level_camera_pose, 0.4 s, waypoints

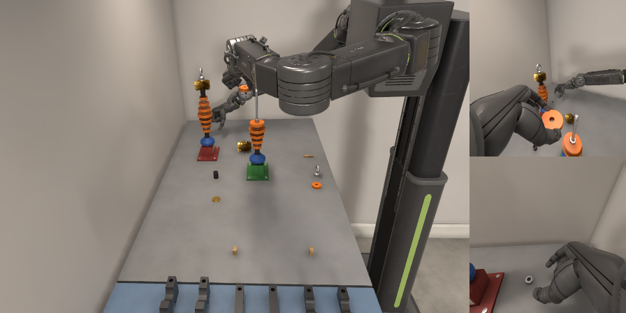R -115 602 1343, -30 81 -50, -85 1 53, 26, tips 12 12 105, 12 66 105, 5 36 62, -8 34 55, -18 33 50. L 15 320 1006, 39 82 41, 73 0 -68, 21, tips 13 -16 104, 13 -63 105, 5 -38 53, -9 -36 47, -19 -35 43. Base. Camera 663, -2 49 87, 100 4 0
R471651586470581450415501553026t500500500i500500500m500500500r500500500l500500500 L504580501539582541573500432021t500500500i500500500m500500500r500500500l500500500 B500500500

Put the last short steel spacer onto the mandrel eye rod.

R470653585469582452416501555027t501499500 L506579503539582541573500431007t501488498i500512498 B500501500
